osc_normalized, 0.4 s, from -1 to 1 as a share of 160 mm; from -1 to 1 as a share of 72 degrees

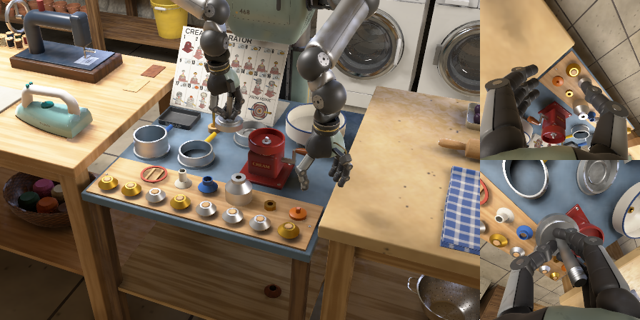R 479 27 213, -14 9 -99, -81 57 17, 10, tips 0 -12 144, 23 -2 143, 0 15 148, -23 -1 143. L 686 362 203, -1 0 -100, 69 -73 -1, 69, tips 0 44 145, 23 -43 147, 0 -43 147, -23 -43 147. Base. Camera 1735 573 1010, -76 -31 -58, -37 93 -1

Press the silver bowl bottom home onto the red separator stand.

[-0.164, 0.436, -0.101, 0.000, 0.000, 0.000, 1.00, 0.000, 0.000, 0.000, 0.000, 0.000, 0.000, 0.000, 0.000, 0.000, 0.000, 0.000, 0.000, 0.000, 0.003, -0.001, 0.000, 0.000, 0.000, -0.11, 0.000, 0.000, 0.000, 0.000, 0.000, 0.000, 0.000, 0.000, 0.000, 0.000, 0.000, 0.000, 0.000, 0.000, 0.000]
